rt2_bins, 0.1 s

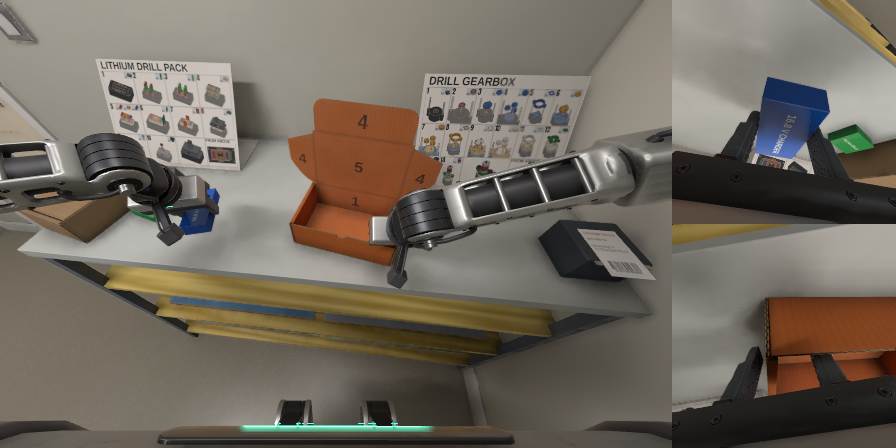R 414 -118 911, 46 -1 -89, 2 100 0, 53. L 454 301 962, 45 9 -89, -19 98 1, 54. Base. Head 0 50. Camera 117 0 1319, 64 0 -77, 0 -100 0

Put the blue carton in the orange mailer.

0 127 131 128 128 128 128 140 116 121 130 128 127 117 133 128 128 128 128 128
